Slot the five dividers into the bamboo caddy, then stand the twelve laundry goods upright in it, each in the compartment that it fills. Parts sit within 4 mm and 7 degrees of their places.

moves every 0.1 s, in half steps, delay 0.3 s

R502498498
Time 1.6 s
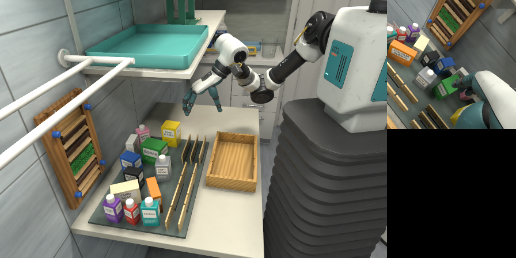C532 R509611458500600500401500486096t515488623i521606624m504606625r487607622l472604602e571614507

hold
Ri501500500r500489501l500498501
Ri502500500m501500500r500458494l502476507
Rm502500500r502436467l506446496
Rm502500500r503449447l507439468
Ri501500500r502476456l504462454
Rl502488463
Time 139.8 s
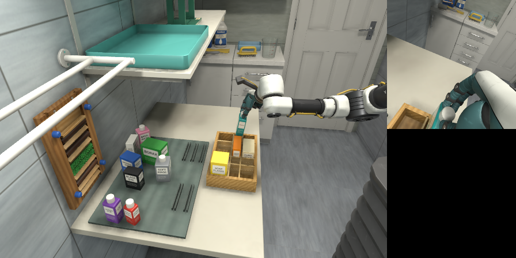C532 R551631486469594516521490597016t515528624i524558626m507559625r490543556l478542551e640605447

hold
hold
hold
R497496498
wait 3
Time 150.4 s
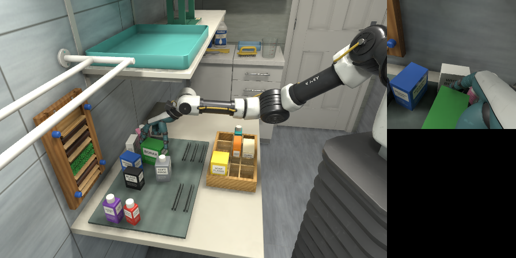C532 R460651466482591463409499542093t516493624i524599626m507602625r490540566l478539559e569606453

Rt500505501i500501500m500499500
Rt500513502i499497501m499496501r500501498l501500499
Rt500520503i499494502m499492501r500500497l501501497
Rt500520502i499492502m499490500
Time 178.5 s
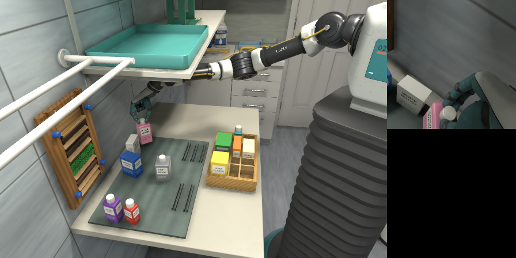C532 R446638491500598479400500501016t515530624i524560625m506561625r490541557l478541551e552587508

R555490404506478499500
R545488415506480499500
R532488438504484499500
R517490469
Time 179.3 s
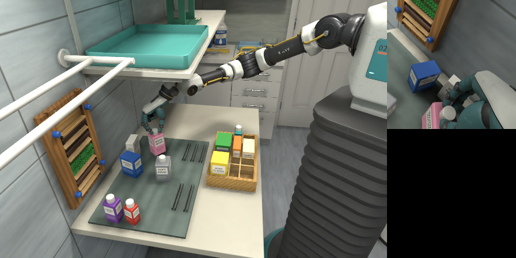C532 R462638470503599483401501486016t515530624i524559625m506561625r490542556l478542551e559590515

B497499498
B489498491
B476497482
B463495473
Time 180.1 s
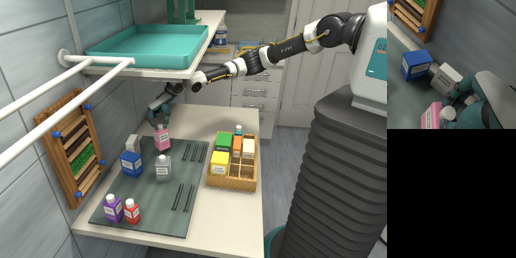C532 R468639483503599483401502490016t515530624i524560625m506561625r490542556l478542551e568589526

B444493458
B450493462
B459494469
B470496477
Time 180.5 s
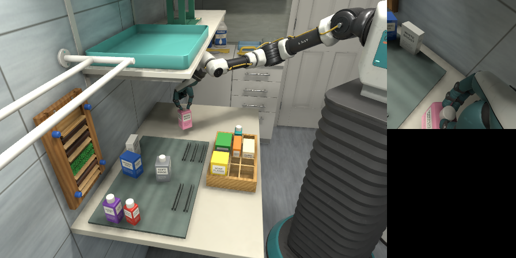C532 R492638523501598482400501502016t515530624i524560625m506561625r490542556l478542551e595590551

B482498487
hold
hold
hold
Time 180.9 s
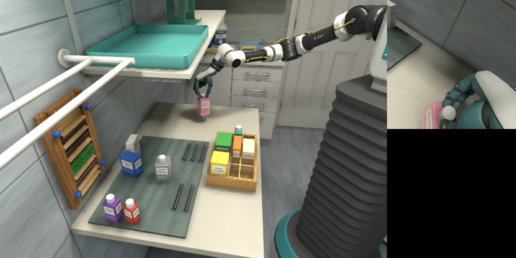C532 R513638550499598482401501511016t515530624i524560625m506561625r490542556l478542551e617590568

hold
hold
hold
hold
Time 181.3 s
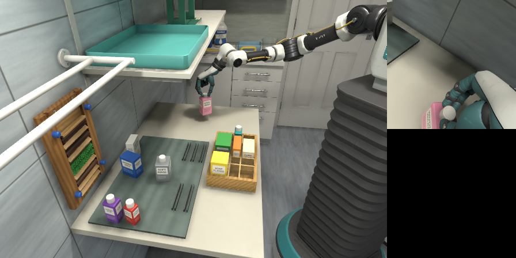C532 R513638551499598483401501512016t515530624i524560625m506561625r490542556l478542551e619591569

hold
hold
R509488481502494499500
R519478460502486499500
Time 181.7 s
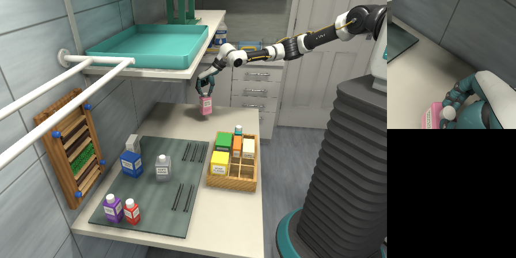C532 R514638552499598483401501512016t515530624i524560625m506561625r490542556l478542551e619590570

R531464433504474498500
R540454414504466500500
R546444398504460500500
R552444388504458498500
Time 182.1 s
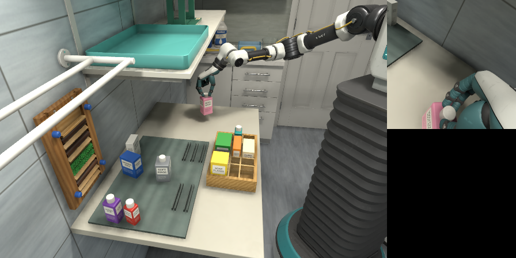C532 R515637549500599483400501508016t515530624i524560625m506561625r490542556l478542551e620589571

R553444385504458498500t503517495
R555444385504456500500
R556446386504456500500
R560448387504456500500
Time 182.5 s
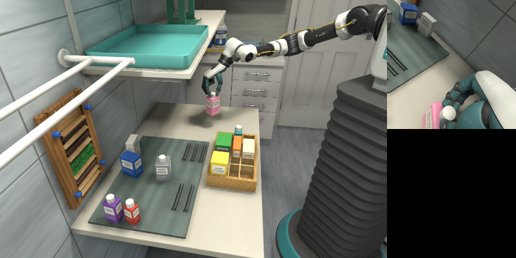C532 R523628531504599487401502484016t515530624i524560625m506561625r490542556l478542551e620586573

R565452387502458499500
R569456391503458501500
R573466405503460501500
R579480418503464501500
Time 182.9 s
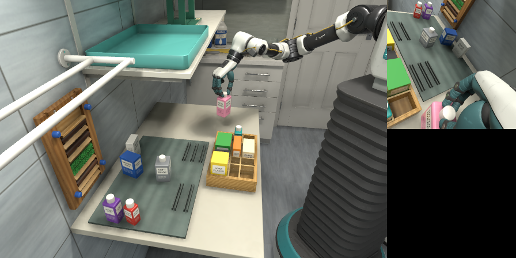C532 R534618510507599492410502457016t516530624i524560625m506561625r490542556l478542551e618593566

R582502434502470499500
R580520448499476498500
R559532466499484498500
R534534482499492498500
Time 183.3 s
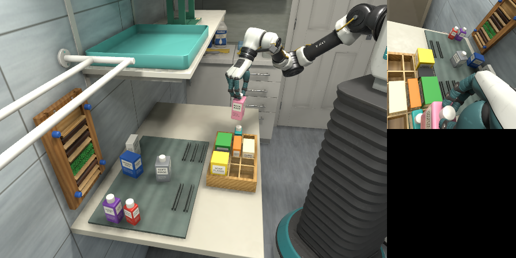C532 R548612491507600495425503434016t516530624i524560625m506561625r490543556l478542551e616605553

R512522492500496500500
hold
hold
hold
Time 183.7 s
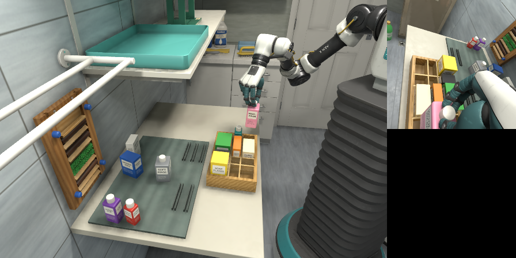C532 R560618484508600496433503426016t516530624i524560625m506561625r490543556l478542551e622612547

hold
R503496497
R503500497t501516495i497490496
R502520495504496505500
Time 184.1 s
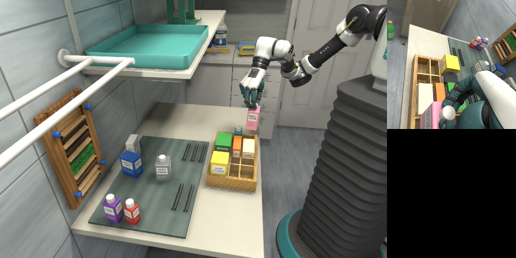C532 R560619484508600496434503425016t516530624i524560625m506561625r490543556l478542551e623613547

R502544495507490510500
R504562494
R503562497503496505500
R502546499
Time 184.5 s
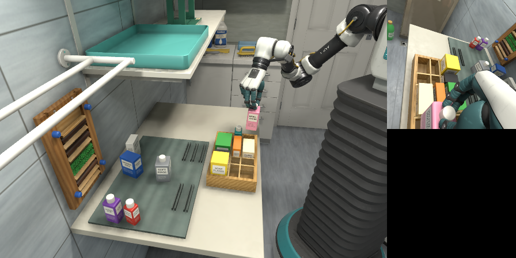C532 R560621484508600497434503425016t516529624i524560625m506561625r490543556l478542551e624614546

R502524499
R502510499
R501506497t500517495i499491497
R502504495
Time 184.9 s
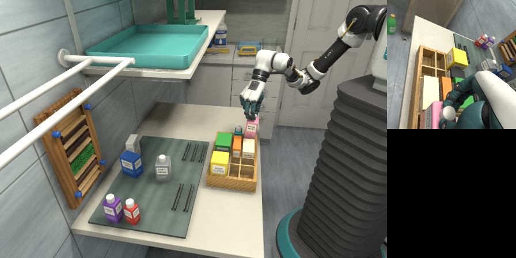C532 R560632484504600499437502422016t516529624i523560625m506560625r490543556l478542551e632620541

R504502494
R505498491499500498500
R504500494497500497500
R498504501493500494500
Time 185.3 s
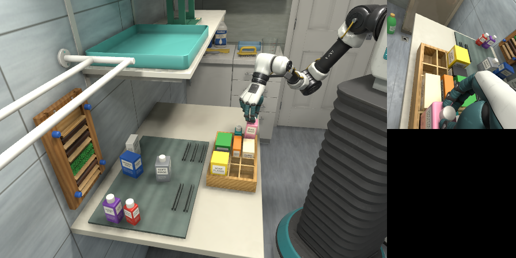C532 R560635484504600499437502422016t515529624i524559625m506561625r490543556l478542551e633621540

R493506510490500493500
R495504509491500495500
hold
R501496497499500498500
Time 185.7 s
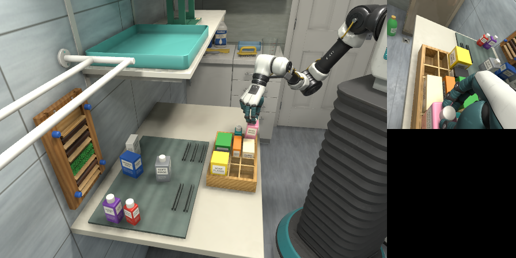C532 R560636483505600497437501422016t515529624i524559625m506561625r490543556l478542551e633621541

hold
hold
hold
hold
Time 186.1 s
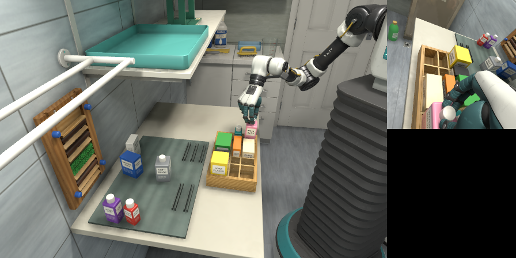C532 R560637484508599493437500422016t515529624i524559625m506561625r490543556l478542551e633618546

hold
R502496499
hold
R504496498
hold
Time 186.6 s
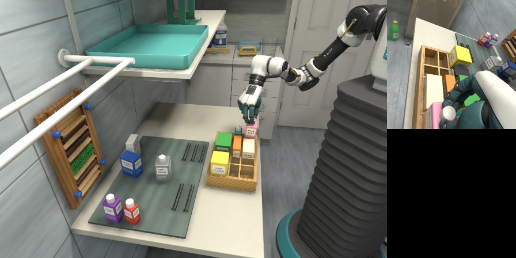C532 R560637484509599494437500422016t515529624i524559625m506561625r490543556l478542551e632618546

hold
hold
R495508504494500496500
R489522509490500493500
